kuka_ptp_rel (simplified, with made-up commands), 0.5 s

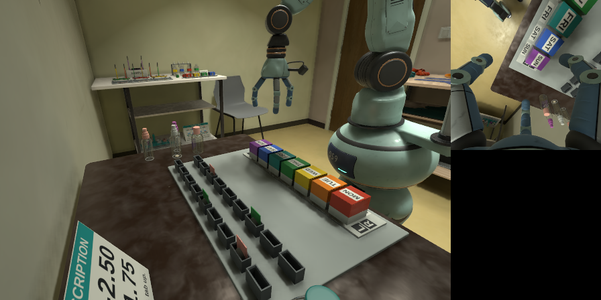R joints 14 -3 132 3 44 -31, 302 -76 202, 0 0 -100, 97 26 0, 116, tips 0 -66 147, 57 33 147, -58 33 147. Torso joints 287. Base. Camera 607 656 376, -17 -90 -40, -98 19 -3

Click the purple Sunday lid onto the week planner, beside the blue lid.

END
